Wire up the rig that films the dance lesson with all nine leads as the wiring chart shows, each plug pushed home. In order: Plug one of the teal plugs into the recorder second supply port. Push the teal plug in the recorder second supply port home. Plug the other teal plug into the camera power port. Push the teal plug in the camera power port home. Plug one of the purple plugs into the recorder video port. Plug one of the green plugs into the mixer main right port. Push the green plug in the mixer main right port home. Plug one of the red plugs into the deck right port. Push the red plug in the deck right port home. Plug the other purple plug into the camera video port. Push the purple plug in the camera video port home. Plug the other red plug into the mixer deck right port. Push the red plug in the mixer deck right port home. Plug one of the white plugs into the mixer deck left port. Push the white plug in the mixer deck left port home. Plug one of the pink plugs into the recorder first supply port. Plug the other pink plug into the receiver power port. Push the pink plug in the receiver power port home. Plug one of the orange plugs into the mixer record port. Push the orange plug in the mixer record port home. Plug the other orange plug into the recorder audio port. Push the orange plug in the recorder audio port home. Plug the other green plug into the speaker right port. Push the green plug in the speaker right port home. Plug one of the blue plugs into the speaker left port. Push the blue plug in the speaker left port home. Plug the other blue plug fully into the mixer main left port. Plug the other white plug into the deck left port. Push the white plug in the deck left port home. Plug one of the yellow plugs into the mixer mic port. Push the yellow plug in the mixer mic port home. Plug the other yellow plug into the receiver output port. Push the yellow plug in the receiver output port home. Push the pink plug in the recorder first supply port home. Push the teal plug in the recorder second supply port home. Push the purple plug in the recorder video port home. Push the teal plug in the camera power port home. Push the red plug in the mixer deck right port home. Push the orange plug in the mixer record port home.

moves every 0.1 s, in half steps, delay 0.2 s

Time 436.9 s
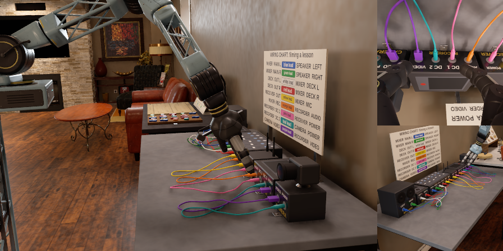C512 R542586521541590511487494599075t500442676i530625657m500541678r470625657e456445577

Rt500510500m500488500
Rt500511500m500488500
Rt500511500m500489500
Rt500512500m500495500
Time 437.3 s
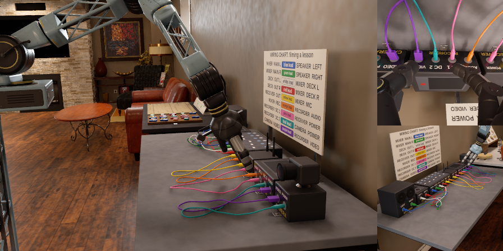C512 R542586521541590511487494599050t500453676i530625657m500527678r470625657e456445577

Rt500512500m500496500
Rt500512500
Rt500512500
Rt500512500
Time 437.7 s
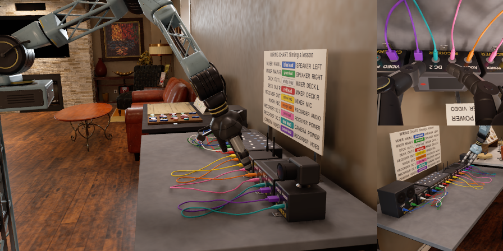C512 R542586521541590511487494599031t500466676i530625657m500521678r470625657e456445577

Rt500506498i500498502m500488496r500498502
Rt500501500i500501500m500499500r500500499
Rt500502500m500502500
Rt500504499i500499501m500498499r500500499
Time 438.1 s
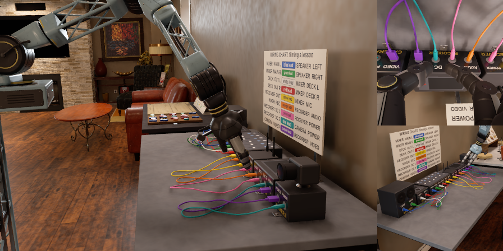C512 R542586521541590511487494599015t500476675i530624657m500514676r470624658e456445577

Rt500512496i500495504m500484493r500499501
Rt500501500i500500499m500502501r500505496
Ri500503497r500503497
R500502503t500496502i500503497r500505496
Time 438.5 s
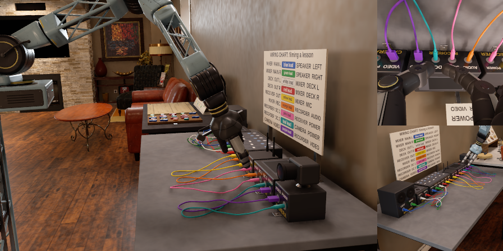C512 R542586521541590511487494599002t500482673i530619662m500508674r470620661e456445577

R505510513502498501500r500504496
R512522528504494501500t500499501i500503497
R519536543506488502500i500503497
R521542547509486501500i500503497r500505496
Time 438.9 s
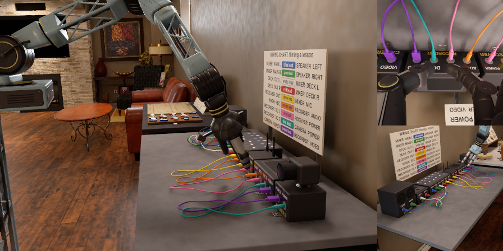C512 R543588524541590513485493599017t500478675i530618663m500519678r470621660e457447577

R520546538507490500500
R513546524504494501500i500505496r500504497
R506540512r500501499
R505534506
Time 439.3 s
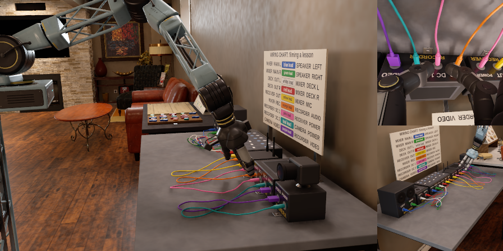C512 R547597532538590520478488597018t500478676i530616665m500519678r470625656e460455576

R502530501i500505496
R501524498i500504496
R501516498501500498500
R500512500i500504496
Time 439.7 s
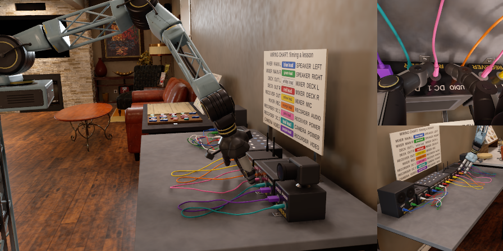C512 R548604533538590520477488597018t500478676i530622660m500519678r470623658e462460575

R500508500i500503497
hold
hold
Ri500503497
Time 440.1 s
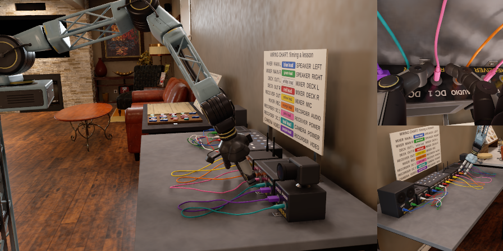C512 R548606533539590521477488597018t500478676i530620661m500519678r470623658e462461574

Rt500502500i500505496m500498500
Rt500505500m500495500
R501498498t500505500
Rt500505500m500495500
Rt500505500m500495500
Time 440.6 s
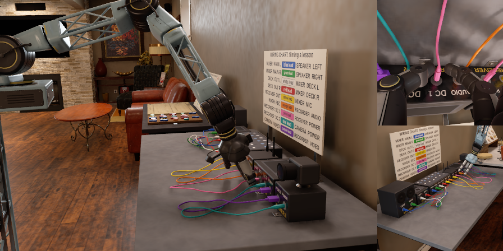C512 R548606533539590521477488597011t500481676i530622659m500516678r470623658e462461574

Rt500501500m500499500
Rt500508496i500499500m500487494r500499500
Rt500515493i500496504m500477488r500495504
Rt500518492i500492506m500473486r500492506
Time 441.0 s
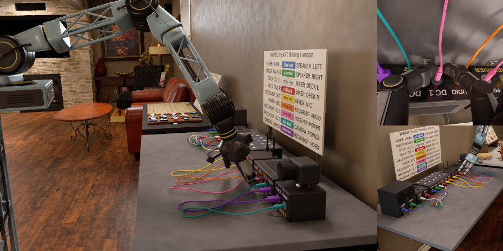C512 R548605532539590521477488597007t500483676i530622659m500514678r470622659e462461574

R507500500t500517492i500492506m500473486r500493505
R514500500t500517492i500492506r500495503
R519500501t500518492i500492505m500471485r500498501
R522498503t500521490i500492505m500466482r500501499
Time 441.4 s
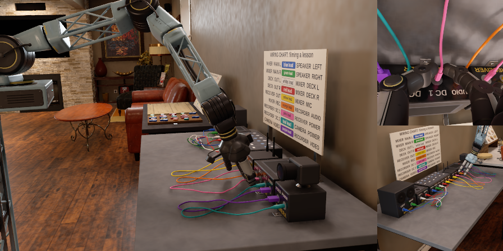C512 R549606532538590521477488597004t500485675i530613667m500512677r470608670e462462574

R520498502t500523488m500463478r500503498
Rt500526486i500493504m500459474
R513496502m500458473
R513494502t500526486i500495503
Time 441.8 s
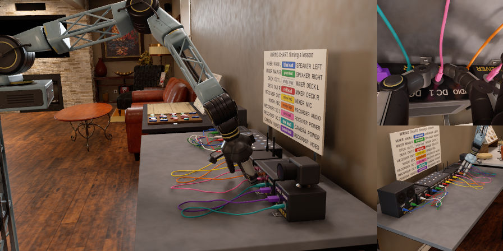C512 R550606532538590521477488596003t500486674i530605672m500512677r470604673e463463574

Rt500527486i500496502
R513496502
hold
Ri500498501r500503498
hold
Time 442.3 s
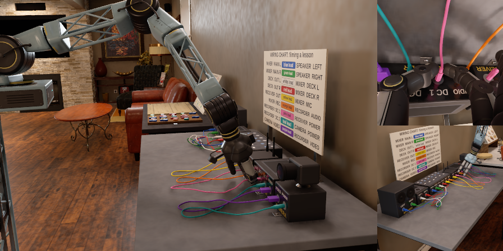C512 R550606532538590521477488596003t500486674i530597676m500512677r470604673e463463574

hold
R510496502t500514494m500477489r500502499
R508496503t500501500i500501500m500499500r500501500
R506496502t500499500m500501500
R503498502
Rt500500499
Rt500499499i500501499m500500499r500502499
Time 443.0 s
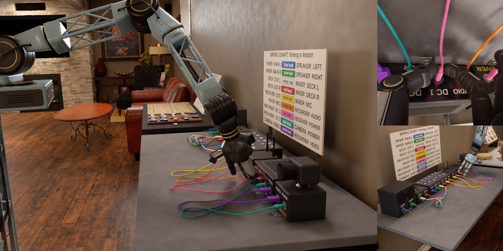C512 R550606532538590521477488597007t500484675i530598676m500515678r470604673e463463574

Rt500497499m500503499
R500494500
R496480499t500497500i500501499
R491464499t500499500
